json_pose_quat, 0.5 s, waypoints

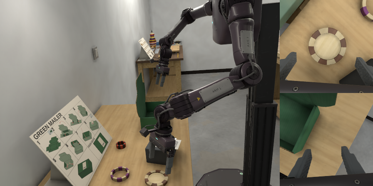R 465 -206 172, 26 18 -95, 54 -84 -1, 55. L 410 520 76, 17 12 -98, 60 -80 0, 110. Base. Camera 301 1274 639, 19 -92 -33, -98 -16 -11
{"right": {"position": [0.465, -0.206, 0.172], "rotation": [0.048, -0.948, -0.275, -0.153], "gripper": 0.055}, "left": {"position": [0.410, 0.520, 0.076], "rotation": [0.032, -0.943, -0.316, -0.099], "gripper": 0.110}, "base": [0.000, 0.000, 0.000]}

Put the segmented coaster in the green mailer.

{"right": {"position": [0.466, -0.207, 0.171]}, "left": {"position": [0.421, 0.527, 0.017]}}
